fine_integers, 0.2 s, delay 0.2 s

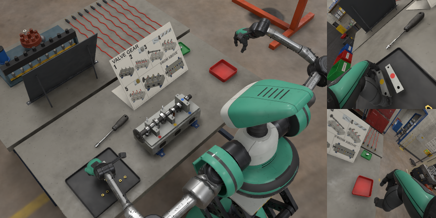R 472 -400 251, -1 0 -100, 97 -26 -1, 22, tips 15 21 124, 16 72 125, 6 44 74, -10 40 66, -21 39 60. L 468 490 23, 0 -1 -100, -100 -6 0, 55, tips 15 0 124, 15 -94 125, 6 -46 62, -11 -43 56, -22 -42 51. Base. Camera -257 697 1404, 47 -38 -80, -65 -76 -2
47178,-40018,25148,-24873,-19136,86,2232,1522,2070,12425,1565,7238,12509,613,4365,7396,-964,3979,6631,-2084,3906,5997,46841,49037,2322,22830,-21465,96,5518,1512,30,12438,1498,-9422,12547,618,-4553,6244,-1053,-4316,5560,-2198,-4150,5080,0,0,0

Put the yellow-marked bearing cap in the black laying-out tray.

47175,-40027,25143,-24872,-19136,86,2231,1518,2076,12428,1557,7254,12511,610,4374,7396,-970,3973,6623,-2060,3907,6008,46833,48987,2268,22770,-21519,87,6422,1499,815,12421,1493,-10126,12528,618,-4453,6443,-1027,-4262,5575,-2135,-4099,5119,9,-8,1
